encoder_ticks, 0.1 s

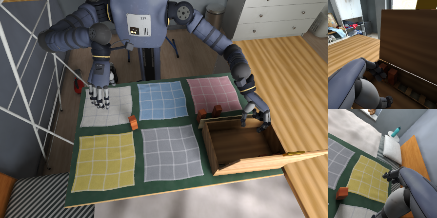R joints 92 22 -70 96 -122 98 -114, 580 -38 230, 0 0 -100, 100 0 0, 96, tips 15 -12 123, 21 106 124, 4 106 125, -13 107 122, -28 104 102. L joints 33 58 -10 96 26 -74 85, 624 532 154, 57 -12 -81, -38 -91 -13, 42, tips 15 -18 125, 23 -75 125, 7 -75 125, -10 -40 66, -22 -39 59. Torso joints 578. Base. Camera 1029 219 799, -57 -5 -82, -10 100 0
3091,2293,1256,3141,658,3166,753,96,15,-12,123,21,106,124,4,106,125,-13,107,122,-28,104,102,2419,2712,1931,3136,2349,1203,3014,42,15,-18,125,23,-75,125,7,-75,125,-10,-40,66,-22,-39,59,578,0,0,2048

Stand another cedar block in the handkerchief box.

3091,2292,1256,3141,657,3166,753,96,15,-12,123,21,106,124,4,106,125,-13,107,122,-28,104,102,2325,2771,1998,3187,2463,1269,2953,42,15,-18,125,23,-75,125,7,-75,125,-10,-40,66,-21,-39,59,578,0,0,2048
